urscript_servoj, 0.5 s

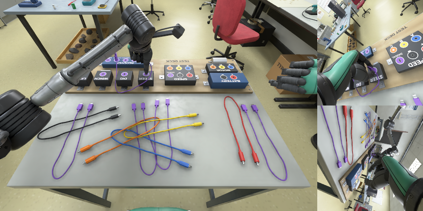R joints 126 104 -114 113 139 -54 -133, 476 -345 132, 80 21 -56, -26 97 0, 12, tips 15 27 124, 15 66 125, 7 43 74, -10 40 66, -21 39 60. L joints 74 19 -57 89 30 -94 58, 616 48 71, -1 1 -100, -99 -14 1, 1, tips 15 -36 124, 16 -60 126, 6 -44 70, -9 -41 62, -21 -40 56. Torso joints 198. Base. Head 0 40. Camera 162 0 399, 64 0 -77, 0 -100 0
servoj([2.2012, 1.8179, -1.9978, 1.9666, 2.4189, -0.9485, -2.3163]) # right
rq_move(222) # right
set_thumb([0.015, 0.027, 0.124]) # right
set_index([0.015, 0.066, 0.125]) # right
set_middle([0.007, 0.043, 0.074]) # right
set_ring([-0.010, 0.040, 0.066]) # right
set_little([-0.021, 0.039, 0.060]) # right
servoj([1.2915, 0.3355, -0.9887, 1.5619, 0.5155, -1.6432, 1.0076]) # left
rq_move(252) # left
set_thumb([0.015, -0.036, 0.124]) # left
set_index([0.016, -0.060, 0.126]) # left
set_middle([0.006, -0.044, 0.070]) # left
set_ring([-0.009, -0.041, 0.062]) # left
set_little([-0.021, -0.040, 0.056]) # left
set_torso([0.198])
set_base([0.000, 0.000, 0.0000])
set_head([0.0005, 0.6967])

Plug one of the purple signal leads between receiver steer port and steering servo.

servoj([2.2016, 1.8147, -1.9983, 1.9648, 2.4194, -0.9476, -2.3156]) # right
set_middle([0.006, 0.043, 0.074]) # right
servoj([1.2872, 0.3343, -0.9894, 1.5566, 0.5154, -1.6421, 1.0060]) # left
rq_move(255) # left
set_thumb([0.016, -0.049, 0.120]) # left
set_index([0.018, -0.044, 0.120]) # left
set_middle([0.006, -0.044, 0.066]) # left
set_ring([-0.010, -0.042, 0.060]) # left
set_little([-0.021, -0.040, 0.054]) # left
set_base([0.000, 0.000, 0.0003])
set_head([0.0031, 0.6955])
